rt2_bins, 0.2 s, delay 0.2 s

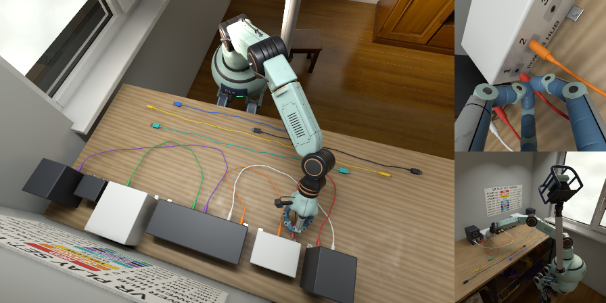R 664 410 829, 65 1 -76, -76 -1 -65, 0, tips 0 -3 141, 10 2 144, -10 2 144. Base. Camera 799 272 1649, -38 -18 -91, -31 95 -6

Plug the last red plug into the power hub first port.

0 129 128 128 128 128 128 214 128 128 128 128 128 128 128 128 128 128 128 128
